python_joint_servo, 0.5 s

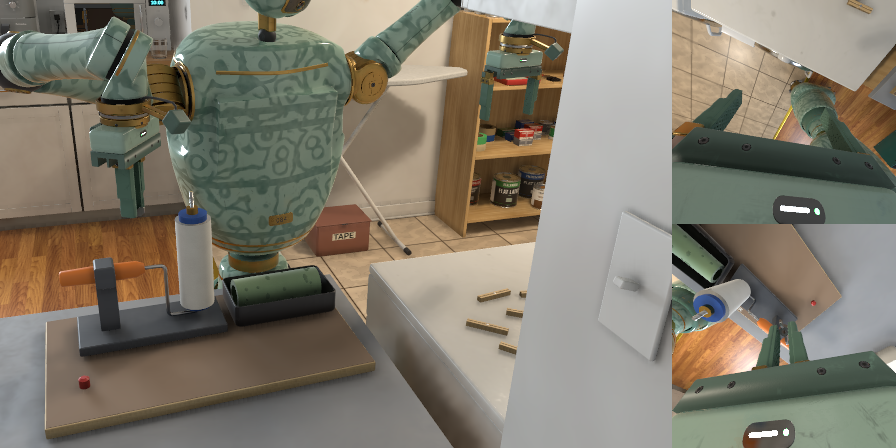R joints 138 58 -116 86 -114 122 -67, 506 -403 270, 0 -1 -100, 75 -66 1, 13. L joints 3 131 14 106 162 -101 53, 411 389 306, 0 0 -100, 0 -100 0, 110. Torso joints 283. Base. Camera 1393 -608 635, -78 48 -40, 51 86 4
right.servo_j([2.404, 1.015, -2.026, 1.494, -1.992, 2.130, -1.167])
right.gripper.move(0.013)
left.servo_j([0.047, 2.284, 0.252, 1.842, 2.821, -1.763, 0.916])
left.gripper.move(0.110)
torso.move(0.283)
base.move(0.000, 0.000, 0.000)

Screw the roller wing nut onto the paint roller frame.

right.servo_j([2.470, 1.018, -1.931, 1.816, -1.920, 2.179, -1.049])
right.gripper.move(0.000)
left.servo_j([0.048, 2.284, 0.252, 1.842, 2.821, -1.763, 0.917])
